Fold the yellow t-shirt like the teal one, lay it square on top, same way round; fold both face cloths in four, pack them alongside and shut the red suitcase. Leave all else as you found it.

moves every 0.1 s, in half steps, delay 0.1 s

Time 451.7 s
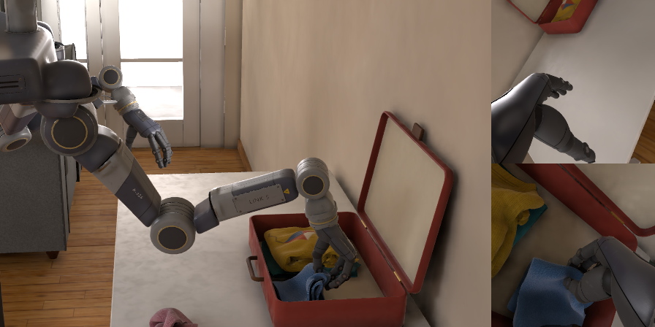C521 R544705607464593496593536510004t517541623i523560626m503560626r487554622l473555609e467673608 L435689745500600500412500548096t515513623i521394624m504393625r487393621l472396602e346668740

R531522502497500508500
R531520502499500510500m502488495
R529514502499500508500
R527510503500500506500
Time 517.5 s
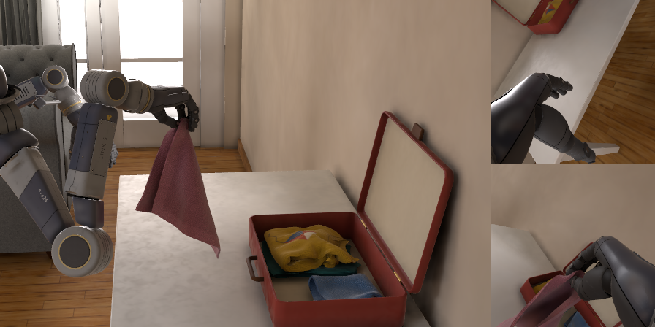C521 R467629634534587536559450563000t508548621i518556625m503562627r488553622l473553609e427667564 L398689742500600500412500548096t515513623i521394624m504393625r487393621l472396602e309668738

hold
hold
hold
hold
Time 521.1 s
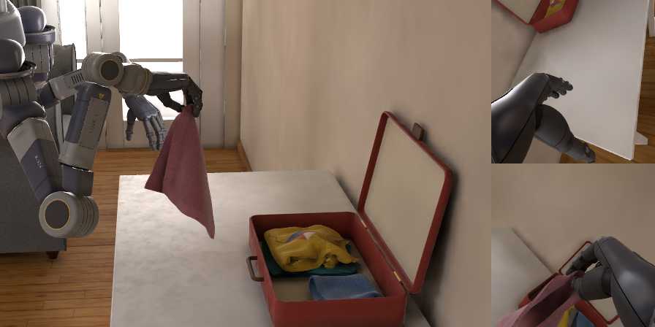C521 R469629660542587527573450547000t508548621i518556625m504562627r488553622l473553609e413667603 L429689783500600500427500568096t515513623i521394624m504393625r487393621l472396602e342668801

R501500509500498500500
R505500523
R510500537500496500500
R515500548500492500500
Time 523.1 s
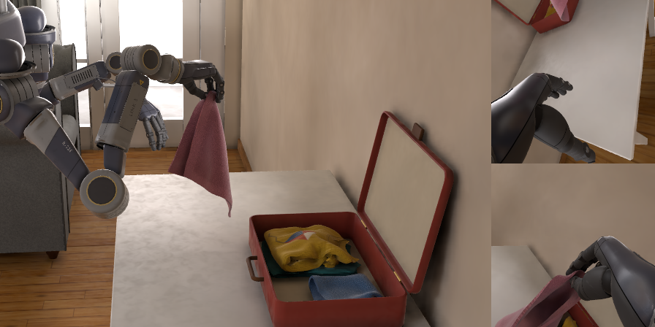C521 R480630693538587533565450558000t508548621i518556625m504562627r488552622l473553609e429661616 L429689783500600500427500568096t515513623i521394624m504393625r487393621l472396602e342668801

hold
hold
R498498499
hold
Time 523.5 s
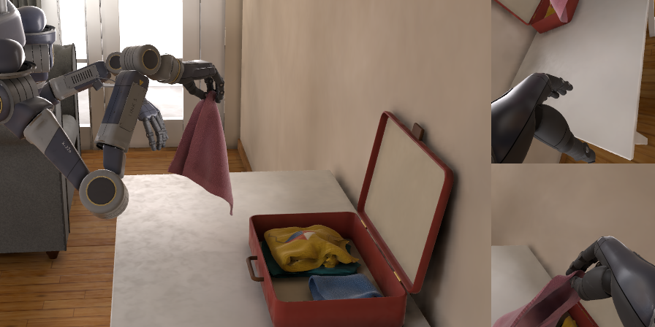C521 R480630693538587533565450558000t508548621i518556625m504562627r488552622l473553609e429661616 L429689783500600500427500568096t515513623i521394624m504393625r487393621l472396602e342668801

hold
hold
hold
hold
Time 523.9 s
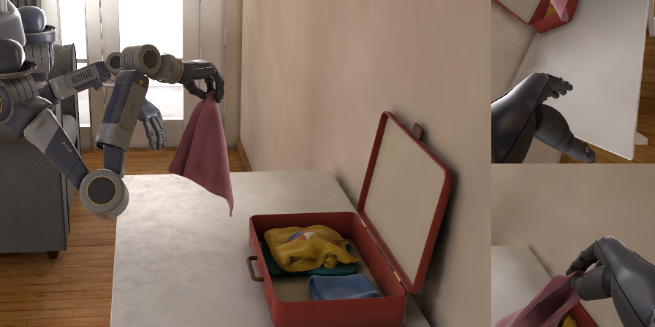C521 R480630693538587533565450558000t508548621i518556625m504562627r488552622l473553609e429661616 L429689783500600500427500568096t515513623i521394624m504393625r487393621l472396602e342668801

hold
hold
hold
hold
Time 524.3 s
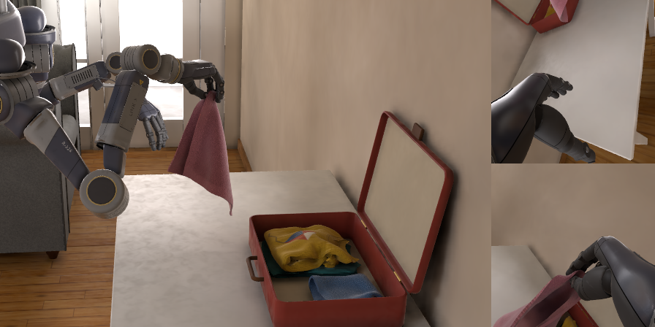C521 R480630693538587533565450558000t508548621i518556625m504562627r488552622l473553609e429661616 L429689783500600500427500568096t515513623i521394624m504393625r487393621l472396602e342668801

hold
hold
hold
hold
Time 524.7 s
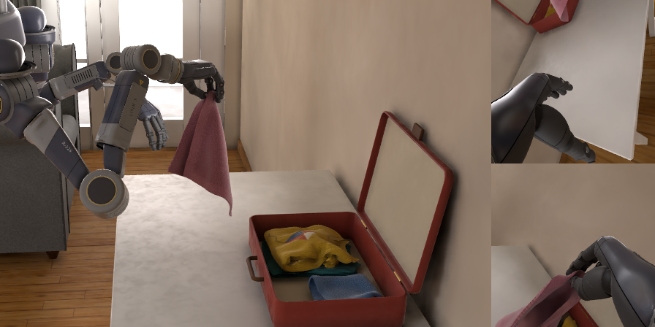C521 R480630693538587533565450558000t508548621i518556625m504562627r488552622l473553609e429661616 L429689783500600500427500568096t515513623i521394624m504393625r487393621l472396602e342668801

hold
hold
hold
hold
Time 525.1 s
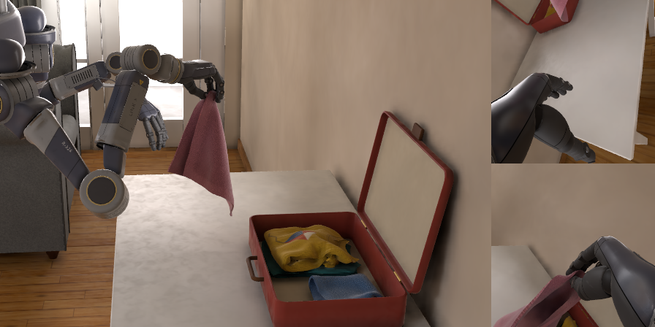C521 R480630693538587533565450558000t508548621i518556625m504562627r488552622l473553609e429661616 L429689783500600500427500568096t515513623i521394624m504393625r487393621l472396602e342668801

hold
hold
hold
hold
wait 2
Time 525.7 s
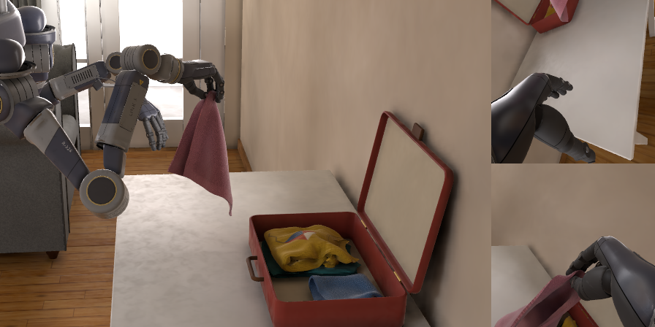C521 R480630693538587533565450558000t508548621i518556625m504562627r488552622l473553609e429661616 L429689783500600500427500568096t515513623i521394624m504393625r487393621l472396602e342668801

hold
hold
hold
hold
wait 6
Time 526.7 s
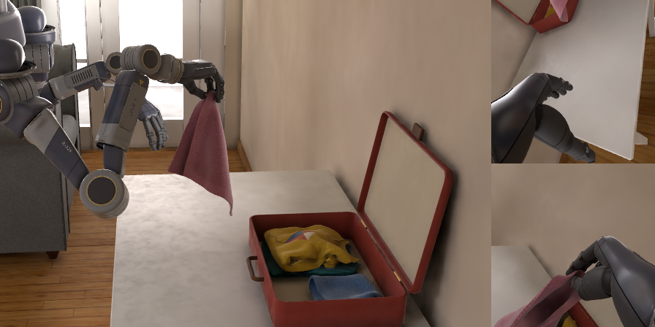C521 R480630693538587533565450558000t508548621i518556625m504562627r488552622l473553609e429661616 L429689783500600500427500568096t515513623i521394624m504393625r487393621l472396602e342668801

hold
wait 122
R502500501 L507496498498498499500t500499500i500501500m500502500r500502500l500501500
R507500505500504500500 L518492496496494499500t500497501i500502501m500503500r500503500l500501501
R514500509500506500500 L532490494494490500500
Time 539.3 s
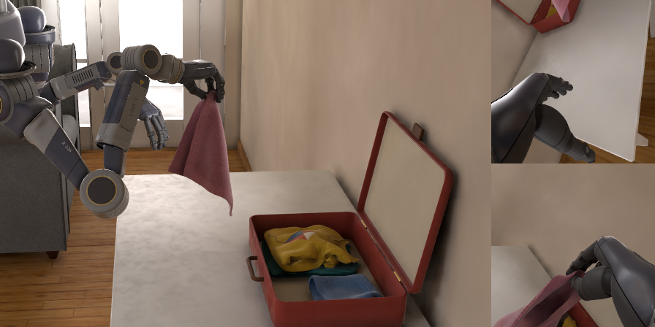C521 R481630693538587532566450557000t508548621i518556625m504562627r488552622l473553609e429661616 L431689782500600498426501567096t515511623i521395624m504395625r487395621l472398604e344668801

R519500513500508500500 L542488494492486499500t500496501i500504501m500504500r500503500l500501501
R524502517500512500500 L552484491490484499500
R526502517500514500500 L556482490490482499500t500496500i500504500m500504500r500504500
R526500517501512498500 L559482489490482499500t500495501i500502500m500501500l500502501
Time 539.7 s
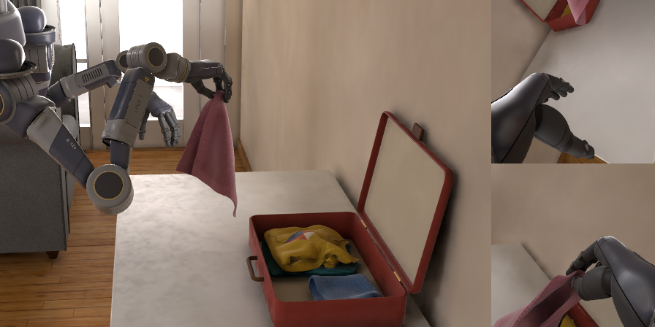C521 R487631697540587529570451551000t508548621i518556625m504562627r488552622l473553609e432659620 L443686780501600491418506557092t515507624i521400625m504399625r487398621l472400605e353668804

R526500517501512498500 L557482488488482498500t500488502i500505501m500503500r500505500l500502501e540492512
R524500517500514500500 L553482489488482498500t500496501i500502501m500501501l500502501e537492511
R522500516500514500500 L551484488489480496500t500490501i500506501m500504500r500505500l500503501e536496506
R522500516501512498500 L547484487489480496500t500502499i500501499l500502501
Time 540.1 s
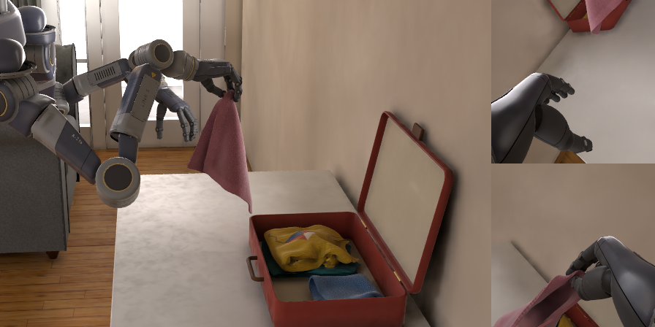C521 R493631701543587525575451544000t508548621i518556625m504562627r488553622l473553609e436657625 L455682778504598482411511544081t515499625i521404626m504401626r487403621l473404606e361666806

R521500514501512498500 L543484487488482498500t500501499i500501499m500504500r500505500l500503501
R521502514500514500500 L539486486488482498500t500501499i500501499m500505500
R519502513500514500500 L533488484490482499500t500498499i500504500m500505500r500504500l500502501
R517500512500512500500 L525490483490482499500t500497500i500505500m500505500
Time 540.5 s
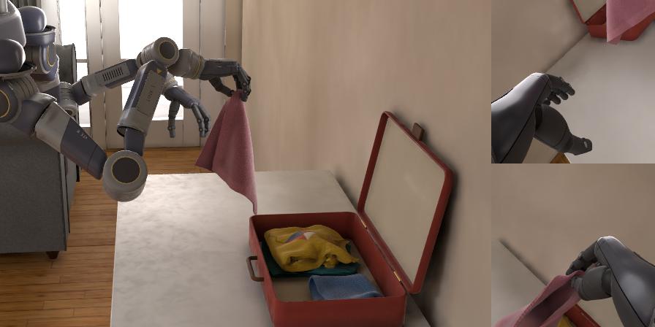C521 R498632704545587520579450537000t508548621i518556625m504562627r488553622l473553609e438655629 L465679774507596474406515530075t515498625i521407625m504407625r488408621l473407608e367666806

R514500509501512498500 L521490482488480498500t500493500i500504500m500502500r500503500l500502501
R514500509501510498500 L517490483486480497500t501482500i500509500m500505500
R514500509500508500500 L513492481486482497500t500498500i500501500m500501500r500502500l500502501
R513500511500506500500 L513492481486482497500t500495500i500505500m500504500
